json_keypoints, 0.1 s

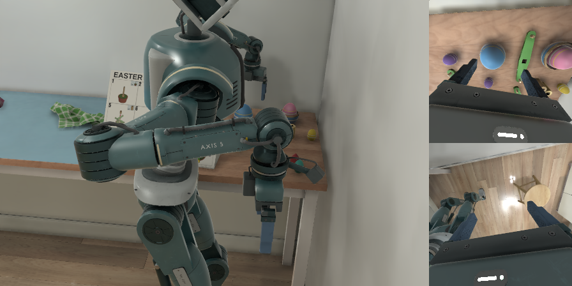R 197 -481 1108, 0 -1 -100, 0 -100 1, 110. L 222 666 907, 2 0 -100, 94 -35 2, 96. Base. Camera 106 -1283 1708, -1 88 -47, 100 3 3
{"right": {"points": [196.5, -480.4, 1227.7, 197.0, -416.3, 1107.2, 197.0, -546.3, 1108.2]}, "left": {"points": [219.7, 666.3, 1026.8, 276.3, 646.1, 907.7, 167.1, 686.3, 905.9]}, "base": [0.0, 0.0, 0.000]}

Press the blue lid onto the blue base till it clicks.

{"right": {"points": [196.6, -480.4, 1227.5, 197.0, -416.3, 1107.0, 197.0, -546.3, 1108.0]}, "left": {"points": [201.0, 668.3, 1013.6, 258.0, 652.6, 894.0, 145.9, 683.8, 893.1]}, "base": [-0.1, 0.0, 0.000]}
